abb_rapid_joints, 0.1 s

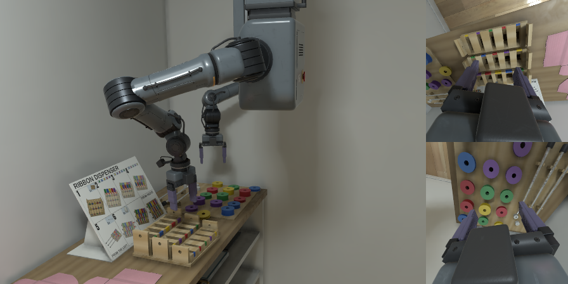R joints 36 75 -61 109 -71 -19 7, 348 -422 202, 0 0 -100, 94 34 0, 94. L joints 75 30 -115 119 -63 -25 -34, 292 106 185, -2 -8 -100, 48 88 -8, 78. Torso joints 761. Base. Camera -230 1409 677, 29 -94 -20, -96 -29 -3
T_ROB_R: MoveAbsJ [36.3,75.0,-60.7,108.7,-71.3,-18.7,7.4], vmax, fine, tool0;
T_ROB_R: g_MoveTo 94.0;
T_ROB_L: MoveAbsJ [75.5,30.3,-114.6,119.4,-62.6,-25.0,-33.9], vmax, fine, tool0;
T_ROB_L: g_MoveTo 78.0;
Set_torso [760.7];
Set_base [0.0,0.0,0.0];

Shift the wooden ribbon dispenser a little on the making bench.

T_ROB_L: MoveAbsJ [72.9,26.9,-113.6,113.3,-63.0,-25.6,-26.3], vmax, fine, tool0;
Set_base [0.0,0.1,0.0];
